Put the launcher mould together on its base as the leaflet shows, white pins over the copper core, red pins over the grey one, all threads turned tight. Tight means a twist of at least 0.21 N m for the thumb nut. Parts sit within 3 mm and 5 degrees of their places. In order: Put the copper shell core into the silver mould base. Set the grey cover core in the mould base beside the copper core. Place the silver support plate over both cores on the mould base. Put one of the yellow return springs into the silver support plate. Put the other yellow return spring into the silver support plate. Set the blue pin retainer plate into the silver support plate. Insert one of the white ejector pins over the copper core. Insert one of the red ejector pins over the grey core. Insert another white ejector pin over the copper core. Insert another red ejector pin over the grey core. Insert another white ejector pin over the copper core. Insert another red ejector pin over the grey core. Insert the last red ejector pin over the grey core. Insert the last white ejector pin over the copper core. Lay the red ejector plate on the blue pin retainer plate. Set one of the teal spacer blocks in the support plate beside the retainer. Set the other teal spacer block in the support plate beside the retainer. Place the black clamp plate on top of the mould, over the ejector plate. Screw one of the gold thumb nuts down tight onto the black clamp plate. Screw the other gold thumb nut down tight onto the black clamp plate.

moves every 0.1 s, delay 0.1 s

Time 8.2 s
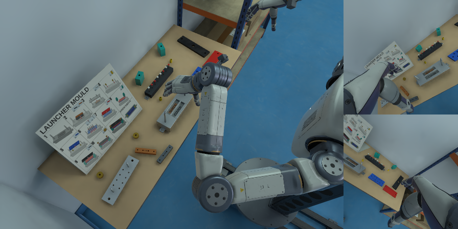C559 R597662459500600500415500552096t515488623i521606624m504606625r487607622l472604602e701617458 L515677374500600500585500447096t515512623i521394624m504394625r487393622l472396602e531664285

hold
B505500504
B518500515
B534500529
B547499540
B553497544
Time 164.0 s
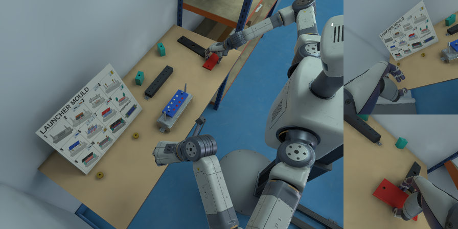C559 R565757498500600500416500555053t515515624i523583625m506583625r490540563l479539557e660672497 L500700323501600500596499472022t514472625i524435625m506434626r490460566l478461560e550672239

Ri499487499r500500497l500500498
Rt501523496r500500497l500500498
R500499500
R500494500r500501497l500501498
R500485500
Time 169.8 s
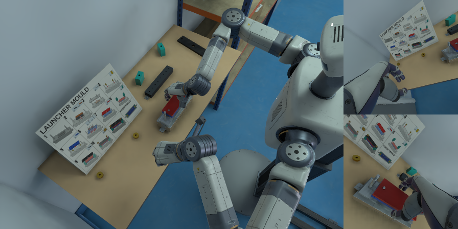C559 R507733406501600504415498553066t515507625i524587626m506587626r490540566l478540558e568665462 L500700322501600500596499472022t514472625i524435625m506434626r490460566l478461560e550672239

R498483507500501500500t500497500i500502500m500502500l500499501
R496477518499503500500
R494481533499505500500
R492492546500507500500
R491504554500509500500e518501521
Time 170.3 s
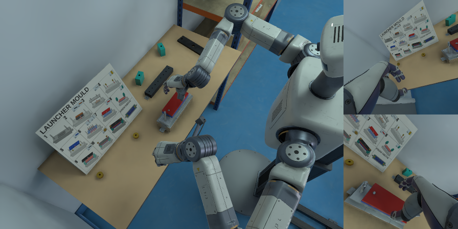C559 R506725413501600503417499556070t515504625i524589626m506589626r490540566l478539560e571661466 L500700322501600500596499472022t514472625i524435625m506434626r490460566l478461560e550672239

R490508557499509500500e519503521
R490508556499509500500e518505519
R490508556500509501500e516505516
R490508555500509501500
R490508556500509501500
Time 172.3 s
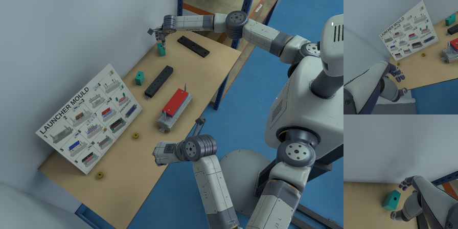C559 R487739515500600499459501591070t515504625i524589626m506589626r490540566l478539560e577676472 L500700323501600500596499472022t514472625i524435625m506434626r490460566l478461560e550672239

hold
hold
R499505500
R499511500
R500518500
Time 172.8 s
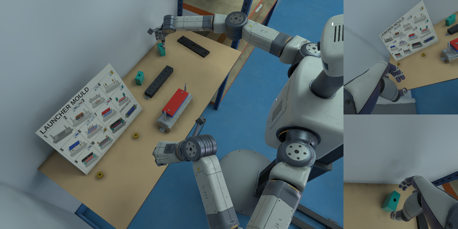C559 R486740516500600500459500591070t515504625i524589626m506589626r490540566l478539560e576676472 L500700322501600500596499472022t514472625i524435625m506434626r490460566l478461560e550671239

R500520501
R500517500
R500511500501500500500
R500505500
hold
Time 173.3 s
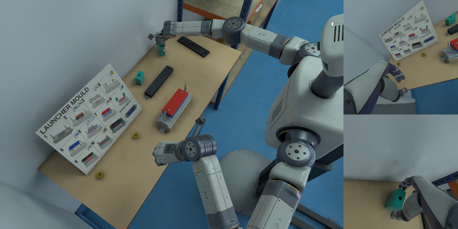C559 R486748516500600500459500591070t515504625i524589626m506589626r490540566l478539560e575681469 L500700323501600500596499472022t514472625i524435625m506434626r490460566l478461560e550671239

hold
Rt500505500i500495500m500494500
Rt500511500i500489500m500488500
Rt500511500i500489500
Rt500508500i500496500m500495500
Rt500502500m500498499
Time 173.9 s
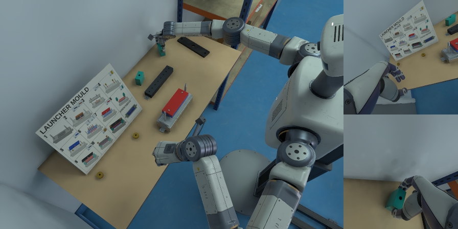C559 R486748516500600500459500591054t515511625i524581625m507580625r490540565l479539558e575681469 L500700323501600500596499472022t514472625i524435625m506434626r490460566l478461560e550672239

Rt501510499i500496499m500494498r500500498l501501498
Rt501518498i499491499m500491498r500500497
Rt501520497i499490499m500490498l501501497
Rt501521497i499489499m499488498r500500497
Rr500500497l500500498
Rr500500497l500500498
Rm500488497r500500497l500500498
hold
Rr500501497l500501498
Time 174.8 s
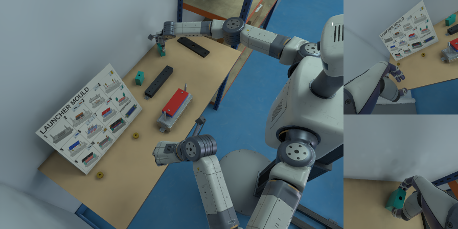C559 R486748516500600500459500591053t515512625i524580625m506580625r490540560l479540554e575681469 L500700323501600500596499472022t514472625i524435625m506434626r490460566l478461560e550672239

R500496500
R500489499
R502477494500499500500r500501498l500501498
R506465484500497501500
R511462471500495500500e527469528
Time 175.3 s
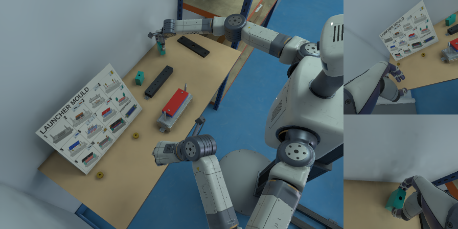C559 R487740513500600500458500591053t515512625i524580625m506580625r490542556l478542551e579676475 L500700323501600500596499472022t514472625i524435625m506434626r490460566l478461560e550671239

R517468458500492500500r499501499
R519476449499490500500
R520479445499489500500
R520480445499489499500
R521481444499489499500e515486509
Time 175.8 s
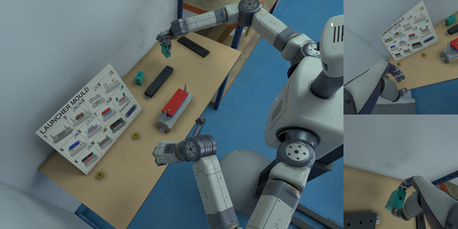C559 R496728489499600501444499583053t515512625i524580625m506579625r490542556l478542551e592666485 L500700323501600500596499472022t514472625i524435625m506434626r490460566l478461560e550672239

R520481445499489499500e512484506
R520480444499489500500
R520480445500489500500
R520481445500489499500
R520481445499489499500
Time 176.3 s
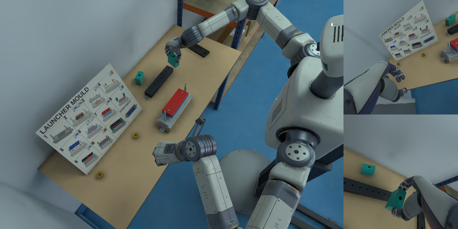C559 R506719465499600501431499572053t515512625i524580625m506579625r490542556l478542551e596660488 L500700323501600500596499472022t514472625i524435625m506434626r490460566l478461560e550672239

R520481443499489499500e495487495
R519481445499489500500e493485493
R520480444500489500500
R518484451500490499500
R515489459500492499500
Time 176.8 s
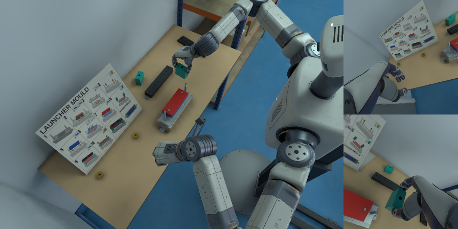C559 R517709435499600501418499557053t515512625i524580625m506579625r490542556l478542551e593653484 L500700322501600500596499472022t514472625i524435625m506434626r490460566l478461560e550672239

R510497472499495499500
R505506485499497500500
R502509495
R501506499
R500501500t500521497r500501500
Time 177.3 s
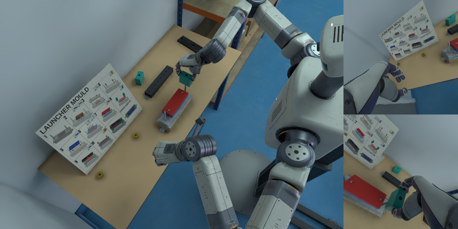C559 R520711428499600500415499553053t515512625i524580625m506579625r490542556l478542551e590654483 L500700323501600500596499472022t514472625i524435625m506434626r490460566l478461560e550672239

hold
hold
R500503500
R500506501499499499500
R500510501
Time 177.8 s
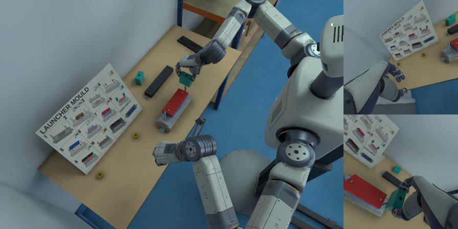C559 R520712428500600499415500552053t515512625i524580625m506579625r490543556l478542551e590655483 L500700323501600500596499472022t514472625i524435625m506434626r490460566l478461560e550672239

R500512500
R501518499e497506499
R501523499e496508498
R500527500e497512500
R500527500e497514500
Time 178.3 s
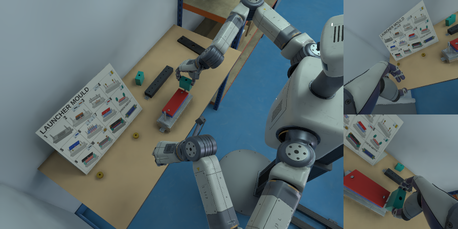C559 R520721428500600499414501552053t515512625i524580625m506580625r490543556l478542551e589658483 L500700322501600500596499472022t514472625i524435625m506434626r490460566l478461560e550672239

R500527500e497514500
R500525500e496513498
R501519500
R500513500t501516498i500492499m500492498
R500506500t500505500i500497500m500497500
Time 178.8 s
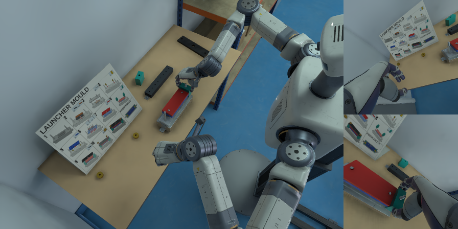C559 R520734428500600499414501552053t515512625i524580625m507580625r490543556l478542551e587665482 L500700323501600500596499472022t514472625i524435625m506434626r490460566l478461560e550672239

Rt500499500i500501500m500501500
Rt500497500i500504500m500503500
Rt500496500i500505500m500505500
Rt500495500i500507500m500507500r500498503l500498504
Rt500497500i500504500m500505500r500497504l500499503
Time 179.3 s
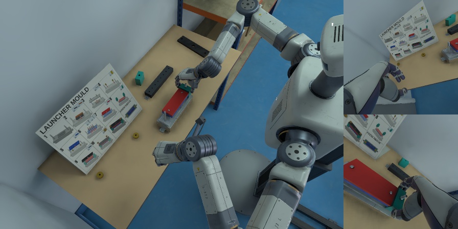C559 R520734428500600499414501552061t515508625i524584626m507584626r490543556l478542551e587665482 L500700323501600500596499472022t514472625i524435625m506434626r490460566l478461560e550672239

Rt500499500r500499505l501498506
Rt500501500r500499503l501500503
Rl500500503
Rr500500502l500500502
Rr500500502
Rr500500502
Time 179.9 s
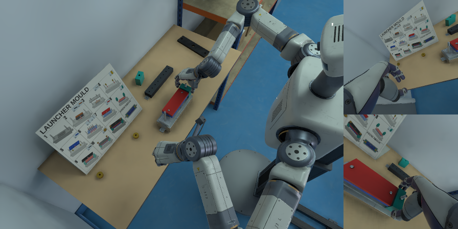C559 R520734428500600499414501552066t515506625i524587626m507587626r490540563l478540558e587665482 L500700323501600500596499472022t514472625i524435625m506434626r490460566l478461560e550672239

Rr500500502l501500501
R500497500r500500502
R500491500r500500502
R498480501
R495468503
R491466504500501501500t500498500i500503500m500502500l500499501e502481499
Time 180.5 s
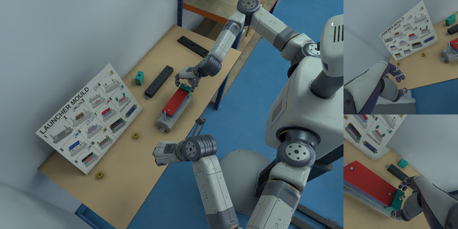C559 R520729428500600499414501552066t515506625i524587626m507587626r490540566l479540559e588662483 L500700323501600500596499472022t514472625i524435625m506434626r490460566l478461560e550672239

R489474506500502501500
R488485506499506503500
R486492508498510505500
R483497510498514507500
R480501511497516508500
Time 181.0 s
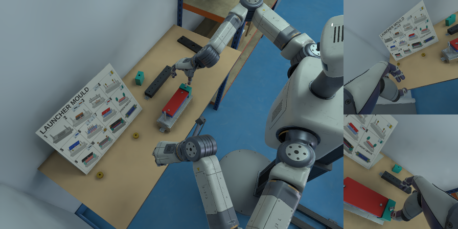C559 R514719431496600498419498558070t515505625i524590626m507589626r490540566l479539560e588659482 L500700322501600500596499472022t514472625i524435625m506434626r490460566l478461560e550672239

R477505512497518508500
R474508514497518508500e488510492
R472511515497518509500e487509490
R472512515497517509500
R472514515497517509500
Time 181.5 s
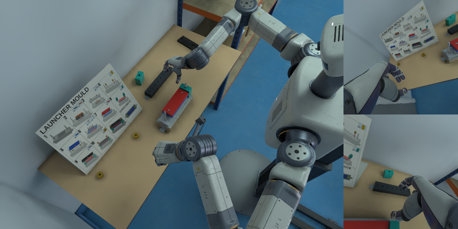C559 R500722438480598496443492582070t515505625i524590626m507589626r490540566l479539560e581664477 L500700323501600500596499472022t514472625i524435625m506434626r490460566l478461560e550672239

R472512515497517509500
R472513515497518509500
R472512515497518509500
R471513514497518509500e483513481
R471513514497517509500e482512479
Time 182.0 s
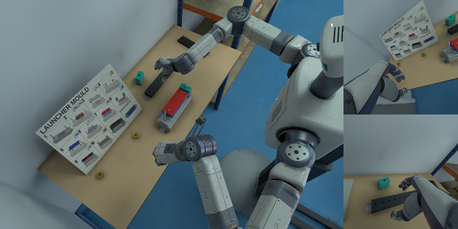C559 R485728445464593499472491595070t515505625i524590626m507589626r490540566l479539560e574672470 L500700323501600500596499472022t514472625i524435625m506434626r490460566l478461560e550672239

R471512514497517509500
R473513515497517508500
R472512514497518509500
R471513514497518509500
R471513513498517508500
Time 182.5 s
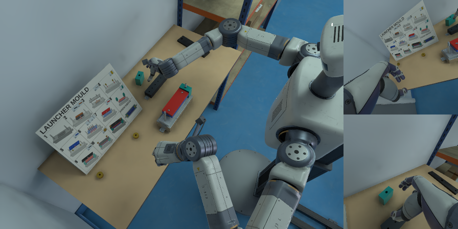C559 R472734452453588505500494600070t515505625i524590626m507589626r490540566l479539560e567678460 L500700323501600500596499472022t514472625i524435625m506434626r490460566l478461560e550672239

R473511513498516508500
R479509510498513507500
R486506507499509505500
R492503504499505503500
hold
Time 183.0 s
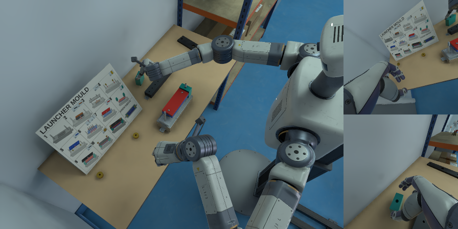C559 R459739458445582515526500597070t515505625i524590626m507589626r490540566l479539560e559685440 L500700323501600500596499472022t514472625i524435625m506434626r490460566l478461560e550672239

hold
hold
R500505500
R500511501
R500517500
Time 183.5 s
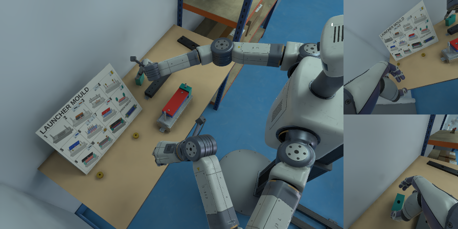C559 R459740459445582515527500596070t515505625i524590626m507589626r490540566l479539560e559686439 L500700323501600500596499472022t514472625i524435625m506434626r490460566l478461560e550672239

R500520501
R500517500
R500512500
hold
R501502500
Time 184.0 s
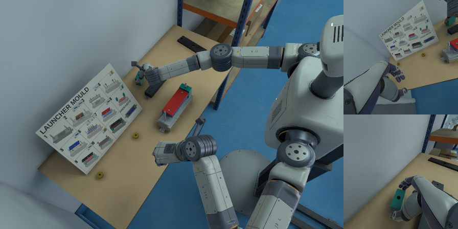C559 R459748459445582515526500596070t515505625i524590626m507589626r490540566l479539560e559690435 L500700322501600500596499472022t514472625i524435625m506434626r490460566l478461560e550672239

hold
Rt500511500i500489500m500488500
hold
Rt500510500i500489500m500493500
Rt500496500i500499500
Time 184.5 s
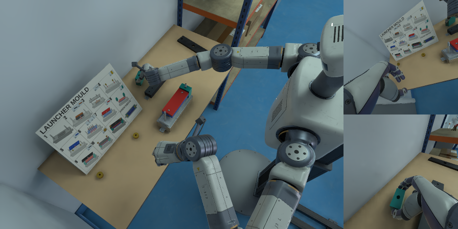C559 R459748459445582515526500596055t515511625i524581626m507581626r490540566l479539560e559690436 L500700323501600500596499472022t514472625i524435625m506434626r490460566l478461560e550672239

Rt501505500i499497500m499496499r500500499l500501499
Rt501514498i499494499m499492498r500500497l501500497
Rt502522497i499491499m499490498
Rt501520497m500490498r500500497l501501497
Rt501521497i499489499m500488498r500500497l501501497
hold
Rr500500497l500500498
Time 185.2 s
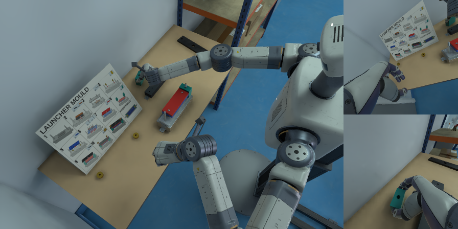C559 R459748459445582515526500596053t515512625i524580626m506580626r490540560l479540555e559690436 L500700323501600500596499472022t514472625i524435625m506434626r490460566l478461560e550672239

hold
Rm500488497r500501497l500500498
R500499500
R500493500
R500484499r500501498l500501498
R502471496
R505463491
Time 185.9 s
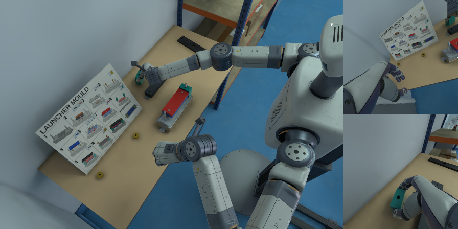C559 R459746459445582515526500596053t514512625i523579626m507579626r490541557l479540552e559689437 L500700323501600500596499472022t514472625i524435625m506434626r490460566l478461560e550672239

R506466488500497500500r499502499l500501499
R507473486500492500500
R511479481500487500500
R514480475500482500500
R518482468500480500500
